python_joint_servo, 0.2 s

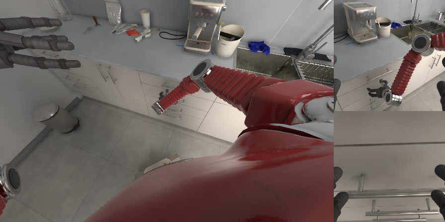R joints 68 17 -130 69 -154 77 52, 589 -292 696, 59 -60 -55, -71 -70 0, 115, tips 19 -66 146, 18 65 146, -18 64 146, -18 -64 147. L joints 46 27 -8 122 -85 81 -104, 448 71 1245, 18 -95 -27, -98 -19 2, 126, tips 18 74 147, 18 -74 147, -18 -74 147, -18 74 147. Torso joints 470. Camera 89 -30 1380, 48 -23 -85, -43 -90 0
right.servo_j([1.195, 0.301, -2.263, 1.210, -2.696, 1.344, 0.914])
right.gripper.move(0.115)
right.move_thumb(0.019, -0.066, 0.146)
right.move_index(0.018, 0.065, 0.146)
right.move_middle(-0.018, 0.064, 0.146)
right.move_ring(-0.018, -0.064, 0.147)
left.servo_j([0.801, 0.476, -0.148, 2.129, -1.488, 1.416, -1.808])
left.gripper.move(0.126)
left.move_thumb(0.018, 0.074, 0.147)
left.move_index(0.018, -0.074, 0.147)
left.move_middle(-0.018, -0.074, 0.147)
left.move_ring(-0.018, 0.074, 0.147)
torso.move(0.470)

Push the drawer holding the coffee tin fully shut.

right.servo_j([1.213, 0.294, -2.253, 1.352, -2.690, 1.475, 0.955])
right.gripper.move(0.126)
right.move_thumb(0.019, -0.072, 0.147)
right.move_index(0.018, 0.074, 0.146)
right.move_middle(-0.018, 0.074, 0.146)
right.move_ring(-0.018, -0.074, 0.147)
